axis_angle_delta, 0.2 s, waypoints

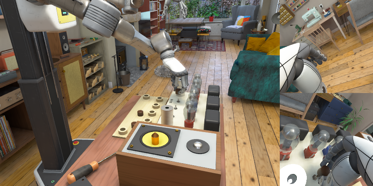R 683 -233 113, 0 0 -100, 57 -82 0, 19, tips 15 30 134, 26 65 135, 7 67 135, -11 46 60. L 677 167 396, 0 0 -100, -100 0 0, 104, tips 9 10 133, 25 -112 135, 7 -113 135, -11 -113 131. Camera 607 -1113 488, -11 91 -40, 99 9 -5

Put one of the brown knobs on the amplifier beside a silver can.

right position: 0.1 -0.1 -1.8; rotation: 0.21 -0.30 0.93 0.3; gripper: 0.4; thumb: 0.1 1.6 -0.5; index: -0.1 -0.6 -0.2; middle: 0.0 -0.7 -0.3; ring: 0.0 -0.1 0.1
left position: 0.0 0.0 0.0
